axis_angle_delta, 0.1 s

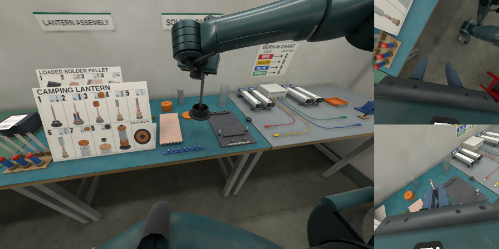R 562 -159 1100, 74 -43 -51, -51 -86 -1, 10. L 330 458 953, 6 -17 -98, -94 -34 1, 45. Base. Camera 113 -15 1243, 75 -14 -64, -18 -98 0

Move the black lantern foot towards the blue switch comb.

right position: 0.0 0.0 -2.0; rotation: -0.21 -0.47 0.86 0.1; gripper: 0.7
left position: -0.1 0.0 -2.1
base: 0.0 0.0 0.0
